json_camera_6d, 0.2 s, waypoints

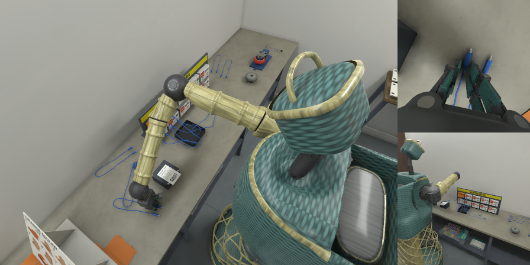R -247 392 1080, 9 60 80, -22 79 -57, 23. Base. Camera 1912, -4 -59 -81
{"arm": {"position": [-0.247, 0.392, 1.080], "rotation": [0.971, 0.123, -0.206, -0.221, 0.793, -0.568], "gripper": 0.023}, "base": [0.000, 0.000, 0.000]}

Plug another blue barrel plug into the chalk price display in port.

{"arm": {"position": [-0.247, 0.393, 1.082], "rotation": [0.970, 0.120, -0.211, -0.221, 0.795, -0.564], "gripper": 0.013}, "base": [0.000, 0.000, 0.000]}
